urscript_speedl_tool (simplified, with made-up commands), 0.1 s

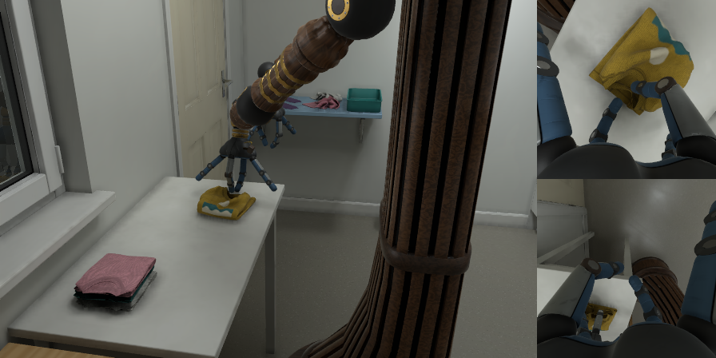R -2 592 1818, 0 100 0, 69 -1 -72, 20, tips 0 -20 179, 146 0 158, 0 20 179, -146 0 158. L -125 667 1541, -11 94 -31, -32 -33 -89, 30, tips 0 25 179, 146 0 157, 0 -25 179, -146 0 158. Base. Camera 1521, 0 38 92, 100 1 0

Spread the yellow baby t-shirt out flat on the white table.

right: speedl(in_tool([0.000, 0.000, 0.000, 0.00, 0.00, 0.00]), a=5)
right: rq_move(229)
right: set_thumb([0.000, 0.000, 0.000])
right: set_index([0.000, 0.000, 0.000])
right: set_middle([0.000, 0.000, 0.000])
right: set_ring([0.000, 0.000, 0.000])
left: speedl(in_tool([-0.006, 0.042, -0.067, 0.14, 0.01, 0.00]), a=5)
left: rq_move(215)
left: set_thumb([0.000, 0.000, 0.000])
left: set_index([0.000, 0.000, 0.000])
left: set_middle([0.000, 0.000, 0.000])
left: set_ring([0.000, 0.000, 0.000])
set_base([0.000, 0.000, 0.00])
